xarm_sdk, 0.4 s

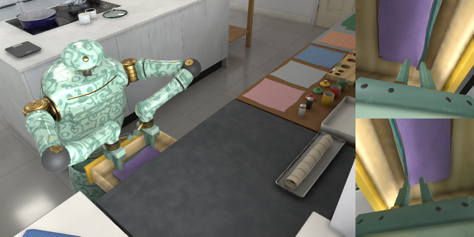R 356 -65 730, 0 0 -100, 100 1 0, 22. L 354 134 729, -1 0 -100, -100 -2 1, 22. Base. Camera 1297 -563 1734, -58 55 -60, 72 69 -6
right.set_servo_cartesian([355.7, -65.3, 729.8, 179.9, 0.1, 90.6])
right.set_gripper_position(172)
left.set_servo_cartesian([353.6, 134.3, 728.6, 179.6, -0.2, -89.0])
left.set_gripper_position(173)
base.move(0.0, 0.0, 0.0)

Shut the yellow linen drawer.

right.set_servo_cartesian([354.5, -65.3, 730.5, 179.9, 0.2, 90.6])
left.set_servo_cartesian([352.2, 134.3, 730.0, 179.7, -0.1, -89.0])
